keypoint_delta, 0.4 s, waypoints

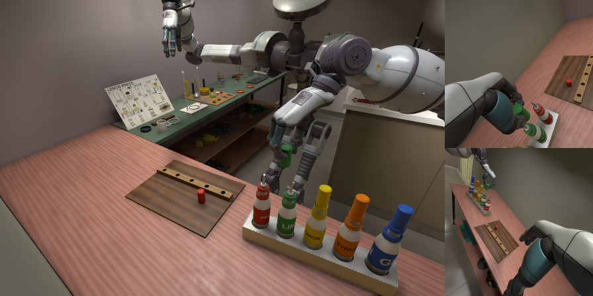R -228 161 1162, 0 100 0, -11 0 -99, 119, tips 21 -14 152, 30 130 154, 6 130 155. L 160 330 521, 0 100 0, 89 0 45, 21, tips 22 -38 153, 33 -79 155, 9 -79 154. Base. Camera 677, -2 52 85, 100 4 0

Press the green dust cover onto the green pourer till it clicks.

R499501499501499501501499501t500500500i500500500 L516522468486499494513499506t501491497i499505499m500504498 B500500500
